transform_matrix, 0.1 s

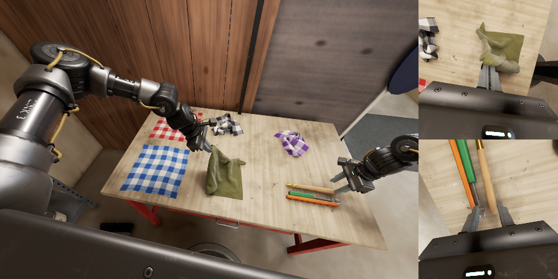R 491 -455 907, 0 17 -99, 100 1 0, 39. L 516 88 995, 10 -45 -89, -99 -2 -10, 2. Base. Camera 126 14 1539, 63 12 -77, 18 -98 0
right matrix: -0.008 1.000 -0.002 0.491 0.985 0.008 0.171 -0.455 0.171 -0.001 -0.985 0.907; gripper: 0.039
left matrix: -0.023 -0.995 0.099 0.516 -0.892 -0.025 -0.452 0.088 0.452 -0.098 -0.886 0.995; gripper: 0.002
base: 0.000 0.000 0.000

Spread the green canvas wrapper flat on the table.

right matrix: -0.007 1.000 -0.003 0.488 0.980 0.007 0.199 -0.444 0.199 -0.001 -0.980 0.915; gripper: 0.044
left matrix: -0.024 -0.992 0.121 0.514 -0.885 -0.035 -0.464 0.079 0.464 -0.118 -0.878 1.024; gripper: 0.000
